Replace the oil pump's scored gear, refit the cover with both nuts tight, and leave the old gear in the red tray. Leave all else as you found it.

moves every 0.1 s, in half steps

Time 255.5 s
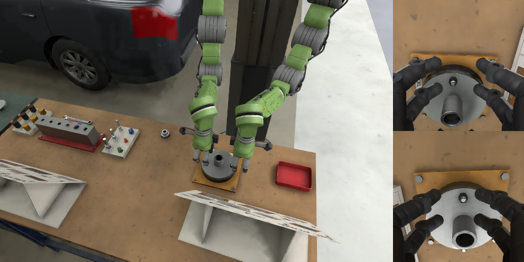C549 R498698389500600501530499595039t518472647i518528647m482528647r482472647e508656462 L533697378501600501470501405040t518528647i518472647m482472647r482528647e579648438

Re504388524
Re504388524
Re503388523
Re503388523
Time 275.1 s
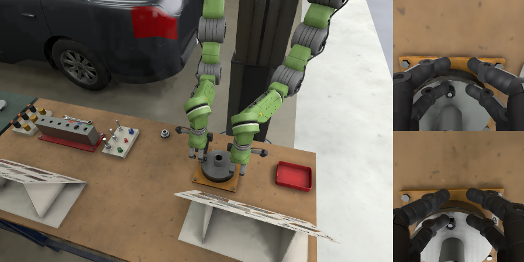C549 R494705396500600499530501595019t518483646i518517647m482517646r482478648e508660470 L530705378501600501470501405019t518518647i518483647m482478648r482517646e578649437

R526500470 L477498533
R499500455m500501500r500510497 L507496549m500509498
R473496470r500505498 L533498534m500504499
R464498502r500501500 L540498503m500501500
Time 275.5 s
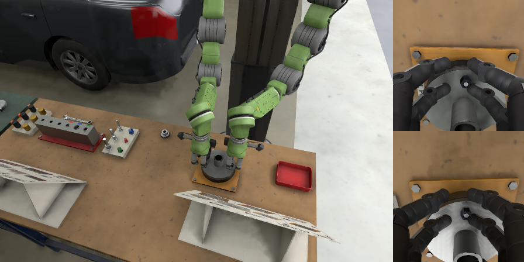C549 R495705389501600501530499595019t518483646i518517647m482522647r482484646e507657464 L529705384500600500470500405019t518518647i518483647m482483647r482522648e580651443

R477498533m500495499 L525502470
R505498550m500492498 L497502456r500492498
R532498535m500497499 L471498471r500497499
R538498504m500499500 L464498502
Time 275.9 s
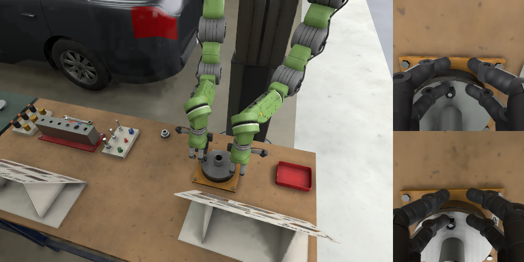C549 R494705396499600499530501595019t518483646i518517647m482517646r482477648e508660470 L530705378501600501470501405019t518518647i518483647m482477648r482517646e578649437

R526500485 L477496533r500501500
R502500478r500510497 L505496550m500509497
R488498487r500508497 L532498535m500504498
R487498499r500502499 L541498505m500501500
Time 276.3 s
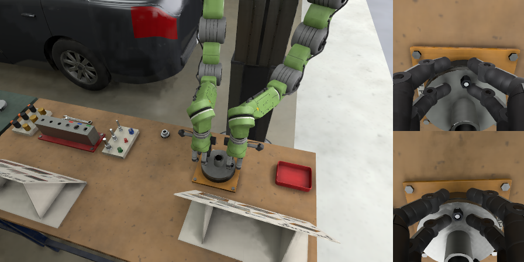C549 R496705392500600500530500595019t518483646i518517647m482517646r482484646e508659467 L529705384500600500470500405019t518518647i518483647m482483646r482522648e580651443

Rr500499500 L526500485r500495499
R499498503r500498501 L502502480m500499501r500492498
L488498486r500493498
L486498497r500498500
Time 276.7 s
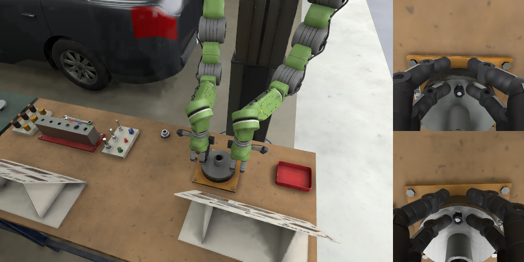C549 R495705392500600500530500595019t518483646i518517647m482517646r482483646e508659467 L531705381500600500470500404019t518518647i518483647m482483647r482517646e580650440

L491500504
Lr500501501
Lr500501500
hold
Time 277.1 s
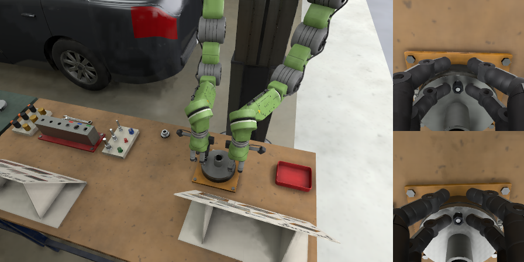C549 R495705392500600500530500595019t518483646i518517647m482517646r482483647e508659467 L529705381500600500470500404019t518518647i518483647m482483647r482517647e579650440

hold
hold
R501500497500472500500 L491498504
R500500494500450500500 L484498509
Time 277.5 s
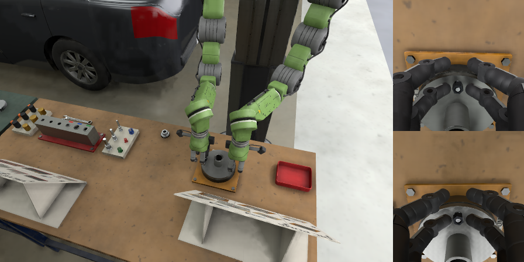C549 R495705392500600500523500597019t518483646i518517647m482517646r482483647e508659466 L529705381500600500470500404019t518518647i518483647m482483647r482517647e579650440

R500498496500462500500 L491498519
L505498524
R503498503498498501500 L528498515
L540498497
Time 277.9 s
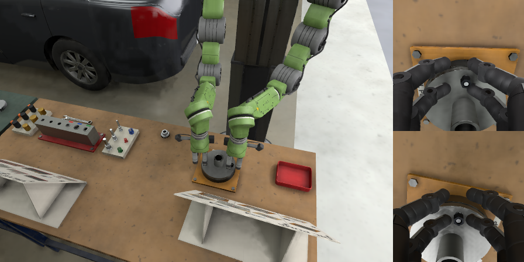C549 R495705391500600500506500600019t518483646i518517647m482517646r482483647e508658466 L529705384500600500470500405019t518518647i518483647m482483647r482521648e580651442

R503498501500500500500 L527502472
R503498501 L499502455r500492498
L472498468r500496499
L463498500r500499500
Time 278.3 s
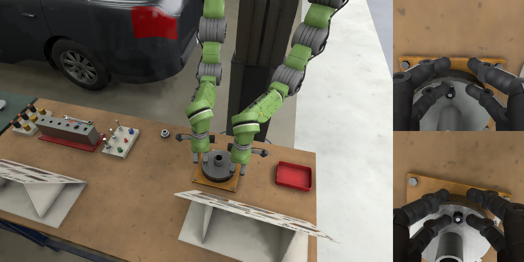C549 R495705391500600500506500600019t518483646i518517647m482517646r482483647e508658466 L530705378501600501470501405019t518518647i518483647m482478648r482517646e578648437

L475496534m500505498
L500496552m500509497
L530498537
L541498505m500501500
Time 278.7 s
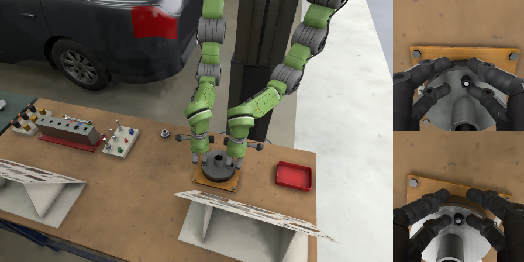C549 R494705391500600500506500600019t518483646i518517647m482517646r482483647e508658466 L529705385500600500470500405019t518518647i518483647m482483646r482521648e580651443

L528502469
L502502452m500499501r500491498
L474498468
L463498500r500499500
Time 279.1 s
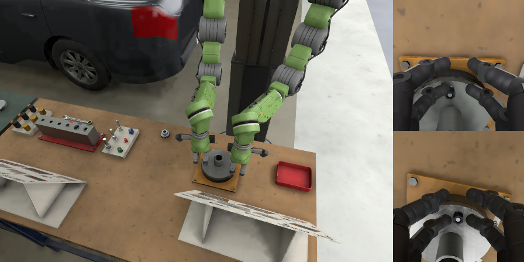C549 R495705391500600500506500600019t518483646i518517647m482517646r482483647e508658466 L530705378501600501470501405019t518518647i518483647m482478648r482517647e578648437

L475496534
L500496552m500509498r500501500
L528500536
L539498506m500501499
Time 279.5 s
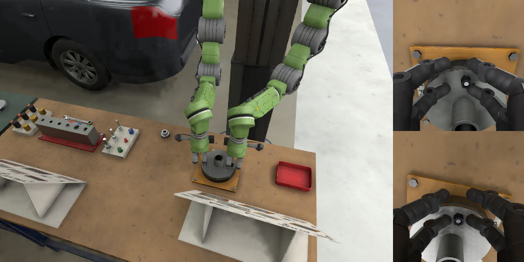C549 R494705391500600500506500600019t518483646i518517647m482517646r482483647e508658466 L529705385500600500470500405019t518518647i518483647m482483647r482521648e580651443

L528500484
L506502478m500499500r500492498
L489500485r500493498
L486498497r500498499
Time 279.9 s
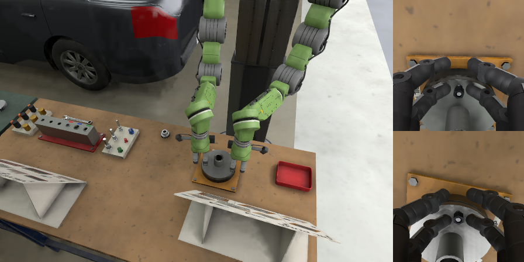C549 R495705391500600500506500600019t518483646i518517647m482517646r482483647e508658466 L531705381500600500470500404019t518518647i518483647m482483646r482517646e580650440

L489498505
Lr500501501
hold
hold
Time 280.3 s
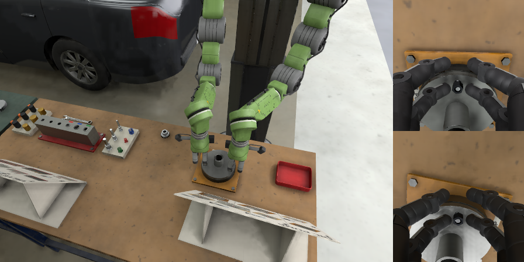C549 R495705391500600500506500600019t518483646i518517647m482517646r482483647e508658466 L529705381500600500470500404019t518518647i518483647m482483646r482517647e579649440

hold
hold
hold
R501496502
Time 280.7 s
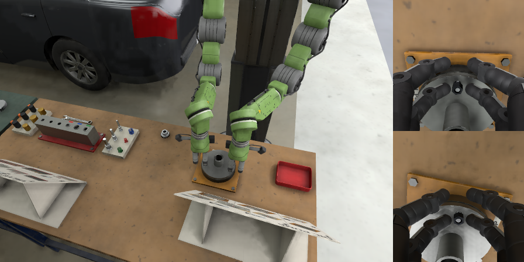C549 R495705391500600500506500600019t518483646i518517647m482517646r482483647e508658466 L530705381500600500470500404019t518518647i518483647m482483646r482517647e579649440

hold
R503498503
hold
hold
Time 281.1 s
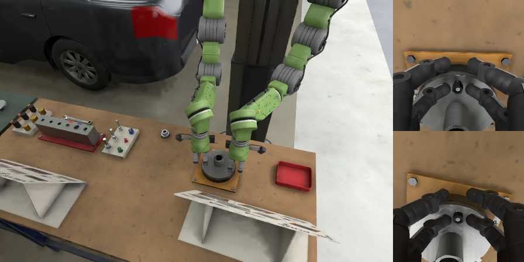C549 R495705391500600500506500600019t518483646i518517647m482517646r482483647e508658466 L529705381500600500470500404019t518518647i518483647m482483646r482517647e579649440

Rt500505500i500495500m500495500r500505500 L498498496500534500500
L497498493500562500500
Rt500505500i500495500m500495500r500505500 L498498494500548500500
Rt500505500i500495500m500495500r500501500
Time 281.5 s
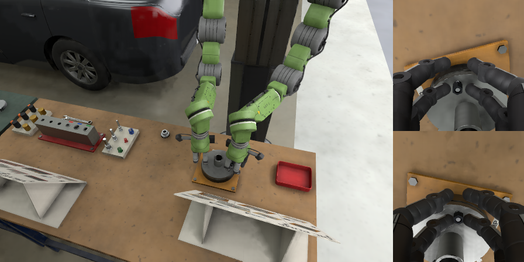C549 R495705391500600500506500600009t518488646i518512647m482513647r482486647e508658466 L529705380501600500443501418019t518518647i518483647m482483646r482517647e578649439

R501498502t500505500i500495500m500499500
Rt500505500i500495500m500500499
Rt500505500i500495500m500501499
Rt500501500i500498499m500497499r500503499
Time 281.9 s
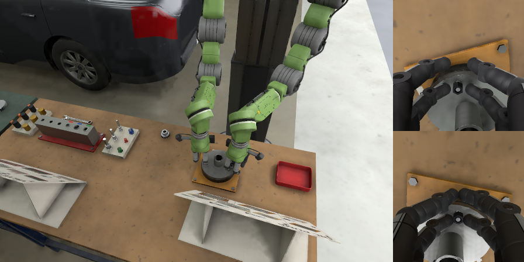C549 R495705391500600500506500600000t518494647i518508647m482513646r482486647e508658466 L529705380500600500443500418019t518518647i518483647m482483646r482517647e578649439

Rt500504498i500493497m500490497r500510497
Rt500508495i500486492m500483493r500517493
Rt500512493i500482490m500479490r500521490
R501498502500496500500t500505498i500492496m500489496r500511496
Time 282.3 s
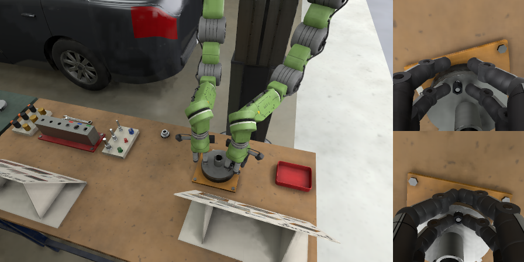C549 R495705391500600500506500600000t518495645i518505645m482511646r482488646e508658466 L529705380500600500444500417019t518518647i518483647m482483646r482517647e578649439

R502498499500480500500t500500499i500499499m500495498r500505498
R501496497500464500500t500499499
R502496495500454500500t500500499i500499499m500495498
R502494495498456501500
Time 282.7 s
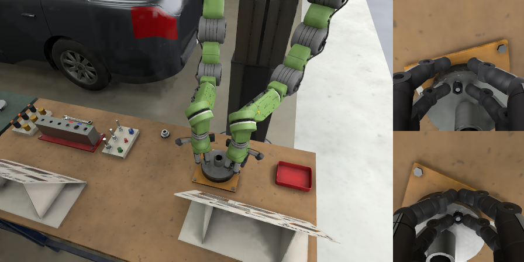C549 R495705390500600500480500598000t518493645i518506645m482512646r482487647e508658465 L529705380500600500444500417019t518518647i518483647m482483646r482517647e578649439

R503486497498472501500
R499478503t500503499i500495498m500491497r500509497
R483476516500510500500t500509496i500488494m500484493r500516493
R460480529500526500500i500487494
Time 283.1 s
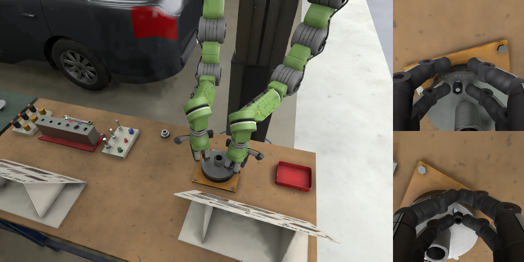C549 R493701391500600500477500597000t518494645i518505645m482511646r482487646e507658465 L529705380500600500444500417019t518518647i518483647m482483646r482517647e578649439

R437492546500542500500t500501500i500498500m500495498r500506498
R421508556502552499500i500499500r500505498
R434540549502544499500t500499500i500499500
R455568533500530500500t500501499
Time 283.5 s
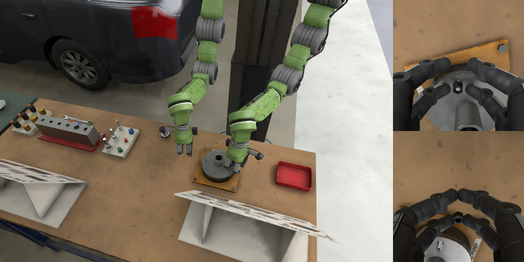C549 R479706401501600500508500600000t518492646i518506645m482512646r482487647e503660471 L529705380500600500444500417019t518518647i518483647m482483646r482517647e578649439

R481568517501516502500 L503498501
R498552505t500506497i500492496m500488495r500512495
R504534498t500506498i500491496m500487495r500513495
R503522501t500501500i500499499m500495498r500505498
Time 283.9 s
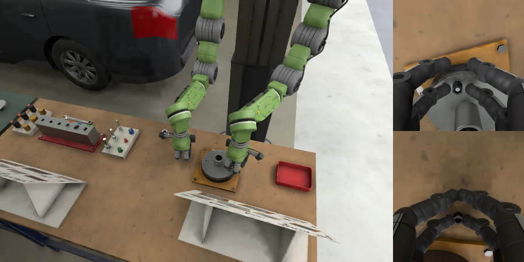C549 R477716402500600501513499599000t518493645i518505645m482511646r482487646e503661474 L529705380500600500444500417019t518518647i518483647m482483646r482517647e578649439

R501510502
Ri500499500
hold
Rm500494498
R503498501 Lt500497500i500503500m500502500r500496500
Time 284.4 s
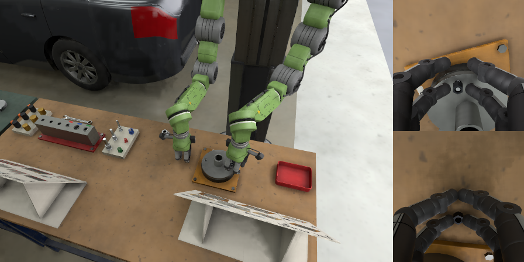C549 R477717402500600500513500599000t518493645i518507646m482512646r482487646e503662474 L529705380500600500444500417019t518518647i518483647m482483646r482517647e578649439

Rt500502500i500497499 Lt500495500i500505500m500505500r500494500
Lt500495500r500494500
Lt500495500i500505500m500505500r500494500
Rt500502499 Lt500495500i500505500m500501500r500499499
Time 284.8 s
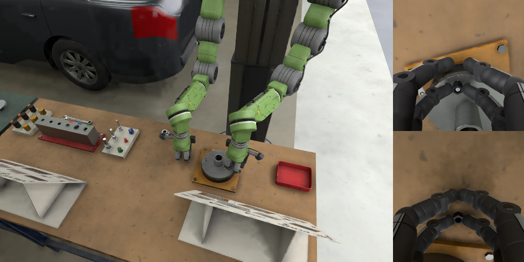C549 R477717402500600500513500599000t518493646i518506646m482512646r482487646e503662474 L529705380500600500444500417008t518512647i518488647m482486647r482513648e578649439

Lt500495500i500505500m500500499r500499499
Lt500495500i500505500
Lt500495500i500505500
L501498502500498500500t500498499i500503498m500505499r500494498
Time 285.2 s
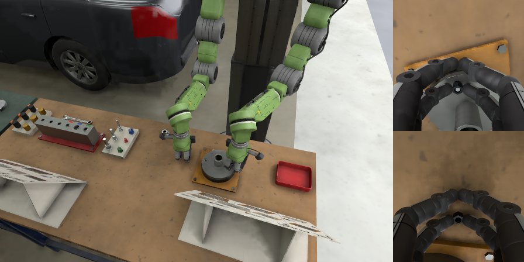C549 R477717402500600500513500599000t518493646i518507646m482512646r482487646e503662474 L529705380500600500444500417000t518506647i518492647m482485646r482513647e578649439

L504498505500482500500t500495496i500509495m500511496r500488495
L505498507498464501500t500499498i500504497m500506498r500494497
L506498508498454501500r500495498
L504494509500456500500r500495498
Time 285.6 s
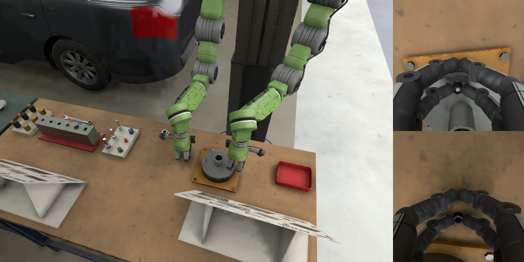C549 R477717402500600500513500599000t518493646i518507646m482512646r482487646e503662474 L529705381500600500463500407000t518507646i518494646m482486646r482512646e579649440

L503486507501472502500
L505478502500488500500i500503499
L522474495500494500500
L544480491500492500500
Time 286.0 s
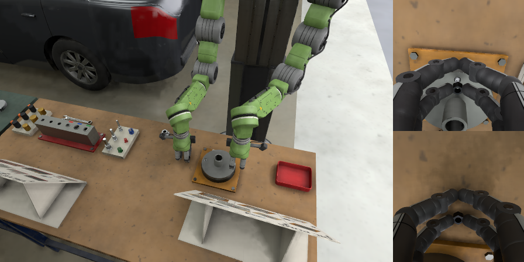C549 R477717402500600500513500599000t518493646i518507646m482512646r482487646e503662474 L531701381500600500476500403000t518507646i518493646m482487646r482512646e580649440

L572496486500486500500
L587512481500484500500
L573544483502486499500
L546568490502492499500
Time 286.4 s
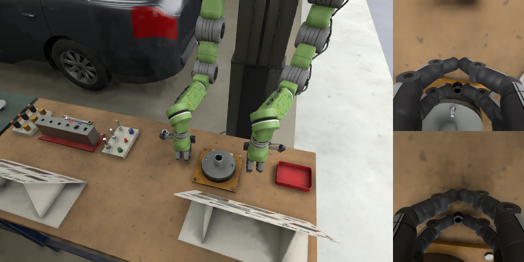C549 R477717402500600500513500599000t518493646i518507646m482512646r482487646e503662474 L546704377500600500486500401000t518507646i518493646m482487646r482512646e587652442

L520566496
L506550500
L501532502
L500520504
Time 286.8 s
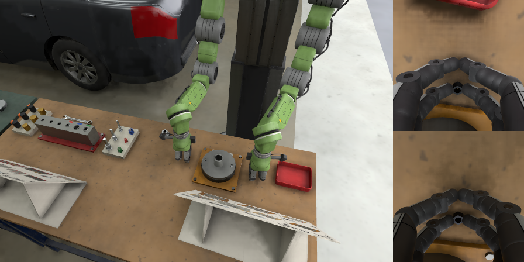C549 R477717402500600500513500599000t518493646i518507646m482512646r482487646e503662474 L549716376500600501487501401000t518507646i518493646m482487646r482512646e589654442

L502508504
L501502502498500501500
hold
hold
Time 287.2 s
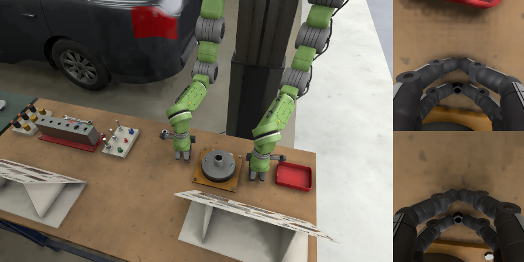C549 R477717402500600500513500599000t518493646i518507646m482512646r482487646e503662474 L549717376500600500487500401000t518507646i518493646m482487646r482512646e589655443

Lm500505499
Rt500496500i500503500m500500499r500501499 Lt500503500i500497500m500501499r500499499
Rt500486501i500514501m500509500r500492500 Lt500512501i500488501m500493500r500508500
Rt500480501i500520501m500515500r500486500 Lt500518501i500482501m500488500r500513500
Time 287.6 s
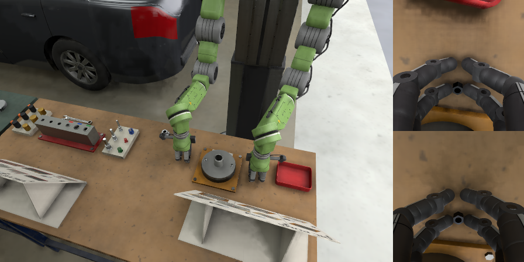C549 R477717402500600500513500599013t518485646i518513646m482516646r482483646e503662474 L549717376500600500487500401010t518514646i518487646m482484646r482515646e589655443

Ri500518501m500515501r500486501 Lt500515501i500484501m500488501r500513501
Rt500491500m500509500r500491500 Li500490500m500493500r500508500
Rm500504500 Lt500503500i500495500m500497500
Lr500502500
hold
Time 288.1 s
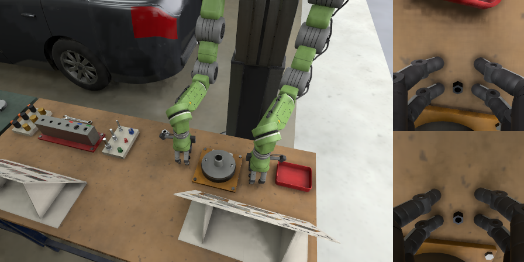C549 R477717402500600500513500599039t518472647i518527647m482528646r482472646e503662474 L549717376500600500487500401035t518526647i518474647m482474646r482526647e589655443

Ri500501500
R501496502 L502496504
R501486502i500502500 L502488504
R501472502i500501500 L501474502
R502454504 L500454500
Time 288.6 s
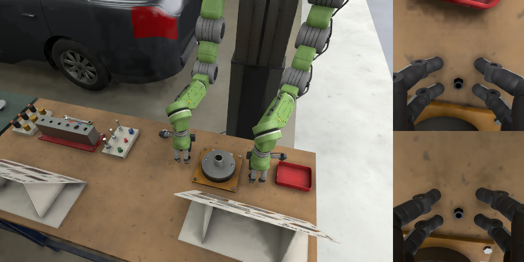C549 R477713402500600500513500599041t518472647i518528647m482528646r482472646e503661474 L549713377500600500487500401036t518526647i518474647m482474646r482526647e589654443

R503436503 L501440502e496494491
R508416499 L501444502
R521404493502502499500 L503456501
R552424479500508500500 L503474501
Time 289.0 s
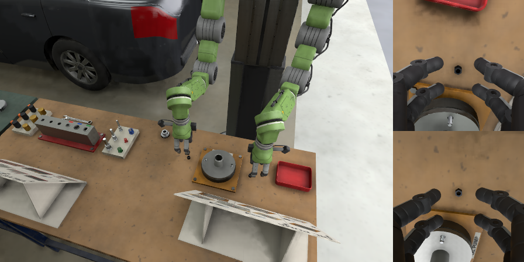C549 R480696401500600500514501599041t518472647i518528647m482528646r482472646e503660471 L549703377500600500487500401036t518526647i518474647m482474646r482526647e589653442

R584454463500512500500
R604480457502514499500
R607492456502514499500
R604498457499514498500
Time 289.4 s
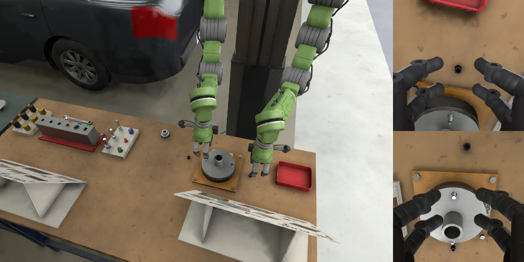C549 R501692392499600500524500597041t518472647i518528647m482528646r482472646e509657464 L549703377500600500487500401036t518526647i518474647m482474646r482526647e588653442

R592502462499512498500 L501498502
R564514476499508498500
R534526488499506498500
R512530497
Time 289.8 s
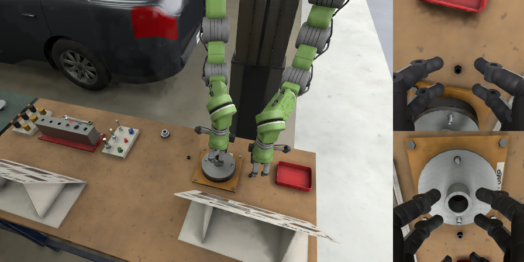C549 R513696387500600501530499595041t518472647i518528647m482528646r482472646e513655460 L549703376500600500487500401036t518526647i518474647m482474646r482526647e588653442

R505528502
R501526502
R500524504
R499514503
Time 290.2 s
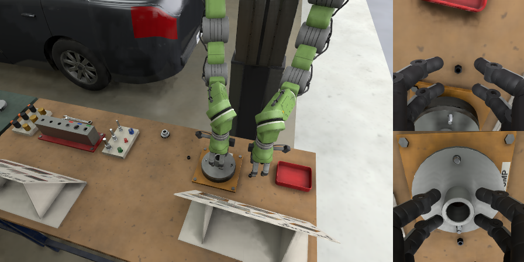C549 R513702387500600500530499595041t518472647i518528647m482528646r482472646e514656462 L549703377500600500487500401036t518526647i518474647m482474646r482526647e588653442

hold
hold
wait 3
R500498504 L500498504
R498498505
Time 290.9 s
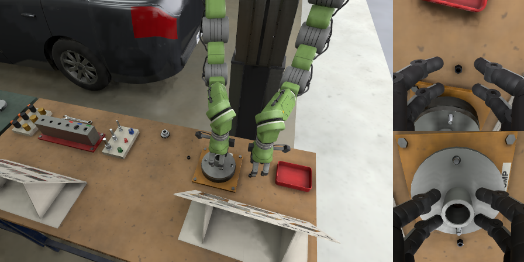C549 R513702387500600500530500595041t518472647i518528647m482528646r482472646e513657462 L549703377500600500487500401036t518526647i518474647m482474646r482526647e588653442

hold
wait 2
Rt500506500i500494500m500495500r500505500
Rt500512500i500489500m500489500r500510500
Rt500512500i500488500m500488500r500511500
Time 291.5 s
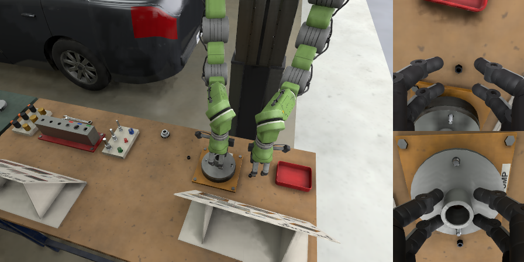C549 R512702387500600500530500595030t518477647i518524647m482524647r482476646e513657462 L549703377500600500487500401036t518526647i518474647m482474646r482526647e588653442

R501498502t500506500i500494500m500494500r500510500
Rt500501500i500494500m500495500r500504500
Rt500505498i500494498m500494498r500505498
Rt500513495i500484493m500483493r500514494
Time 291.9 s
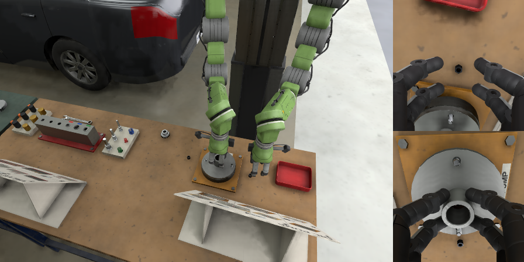C549 R512702387500600500530500595016t519483647i518516647m482516646r482482646e513657462 L549703377500600500487500401036t518526647i518474647m482474646r482526647e588653442

Rt500515494i500483492m500482492r500517493
R501490502t500513495
R501476502t500511495i500486494m500485494r500515494
R501462502t499511495
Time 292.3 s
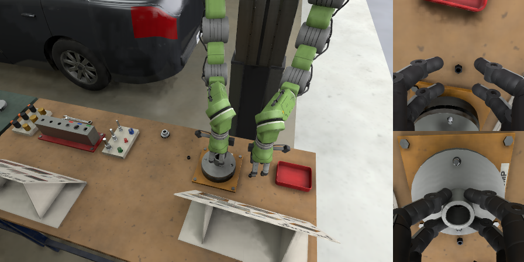C549 R512700387500600500530500595013t519485646i518514646m482515646r482484646e513657462 L549703377500600500487500401036t518526647i518474647m482474646r482526647e588653442

R501458502t499512495i500484493m500483493r500516493
R488464503t499513494i500482492m500481491r500518492 L497492503
R469468504m500481492 L492482506
R440478507i500483493m500482492r500517493 L471480510500504500500
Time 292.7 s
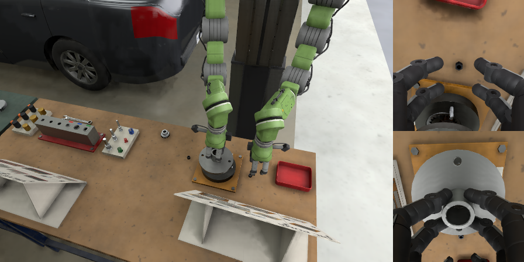C549 R508693387500600500530500595013t519486646i518514646m482515646r482484645e512655461 L547701377500600500487500401036t518526647i518474647m482474646r482526647e588652442

R414488507 L442488517500510500500
R396496510 L417494523500514500500
R389496509 L405496526500514500500
R392496510 L406498528500514500500
